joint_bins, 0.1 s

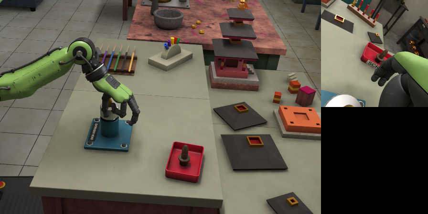R joints 7 15 113 -86 26, 500 -265 109, 0 0 -100, 92 -39 -1, 67, tips 13 7 124, 24 88 125, 6 89 125, -10 40 66. Torso joints 820. Base. Camera 519 -1207 749, 9 84 -54, 100 -7 6

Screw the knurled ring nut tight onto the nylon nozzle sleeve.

126 121 131 129 116 188 130 129 128 128 128 128 128 128 128 128 128 128 128 128 128 128
